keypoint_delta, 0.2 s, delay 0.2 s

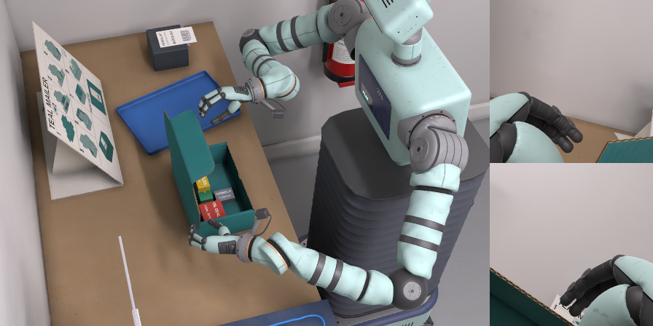R -62 1249 1193, -69 62 -38, -64 -77 -10, 26, tips 13 21 104, 18 60 105, 3 59 105. L -69 1331 925, -44 37 82, 88 3 47, 28, tips 13 -19 105, 18 -60 105, 3 -60 105. Base. Camera 2307, 2 77 64, 100 -2 0

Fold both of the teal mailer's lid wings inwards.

R456490571557508454536516460t500498500i500500500m500501500 L500500501505500501497500497t500500500i500500500m500500500 B500500500
